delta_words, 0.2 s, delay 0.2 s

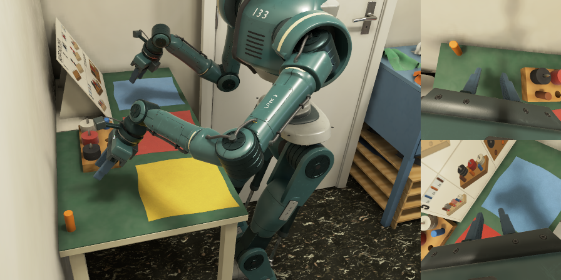R -241 671 1398, -47 85 24, 46 0 89, 34. L -266 699 894, -61 79 -8, -14 -1 99, 43. Base. Camera 1583, 2 55 83, 100 -4 0

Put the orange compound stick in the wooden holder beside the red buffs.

R right 0 L left 22 down 6 near 67 ccw 3 B500500500
